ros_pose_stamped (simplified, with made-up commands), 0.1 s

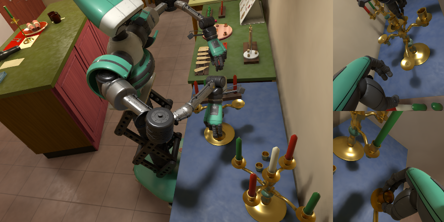R 428 -212 200, 1 2 -100, -10 -100 -2, 21, tips 10 28 124, 24 63 125, 6 66 125, -10 43 56, -22 42 51. L 399 166 274, 0 1 -100, -50 87 1, 42, tips 16 -18 124, 23 -75 125, 6 -75 125, -10 -40 66, -21 -39 60. Base. Camera 503 -861 1022, -29 65 -70, 96 20 -22
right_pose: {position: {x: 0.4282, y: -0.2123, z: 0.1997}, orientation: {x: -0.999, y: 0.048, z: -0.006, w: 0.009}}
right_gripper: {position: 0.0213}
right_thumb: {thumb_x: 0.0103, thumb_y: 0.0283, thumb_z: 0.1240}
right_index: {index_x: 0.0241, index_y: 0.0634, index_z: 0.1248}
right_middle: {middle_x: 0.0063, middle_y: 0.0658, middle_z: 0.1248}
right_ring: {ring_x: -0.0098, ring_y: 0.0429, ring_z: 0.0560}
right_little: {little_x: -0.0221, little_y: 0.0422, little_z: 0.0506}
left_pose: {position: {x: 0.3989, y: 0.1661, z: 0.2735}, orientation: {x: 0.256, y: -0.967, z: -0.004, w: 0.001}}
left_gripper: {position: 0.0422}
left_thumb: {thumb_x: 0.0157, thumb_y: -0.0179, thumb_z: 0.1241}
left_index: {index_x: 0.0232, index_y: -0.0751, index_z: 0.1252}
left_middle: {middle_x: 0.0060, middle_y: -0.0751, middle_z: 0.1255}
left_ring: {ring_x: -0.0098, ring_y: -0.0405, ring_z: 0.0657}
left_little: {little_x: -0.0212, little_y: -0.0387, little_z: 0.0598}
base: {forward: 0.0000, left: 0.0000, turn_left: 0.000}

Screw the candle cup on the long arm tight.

right_pose: {position: {x: 0.4274, y: -0.2123, z: 0.2004}, orientation: {x: -0.999, y: 0.048, z: -0.006, w: 0.009}}
right_gripper: {position: 0.0214}
right_thumb: {thumb_x: 0.0103, thumb_y: 0.0273, thumb_z: 0.1240}
right_index: {index_x: 0.0241, index_y: 0.0644, index_z: 0.1248}
right_middle: {middle_x: 0.0063, middle_y: 0.0668, middle_z: 0.1248}
right_ring: {ring_x: -0.0098, ring_y: 0.0430, ring_z: 0.0559}
right_little: {little_x: -0.0218, little_y: 0.0423, little_z: 0.0507}
left_pose: {position: {x: 0.3983, y: 0.1658, z: 0.2738}, orientation: {x: 0.255, y: -0.967, z: -0.005, w: 0.001}}
left_thumb: {thumb_x: 0.0157, thumb_y: -0.0177, thumb_z: 0.1240}
left_index: {index_x: 0.0231, index_y: -0.0756, index_z: 0.1252}
left_ring: {ring_x: -0.0099, ring_y: -0.0406, ring_z: 0.0653}
left_little: {little_x: -0.0209, little_y: -0.0387, little_z: 0.0599}
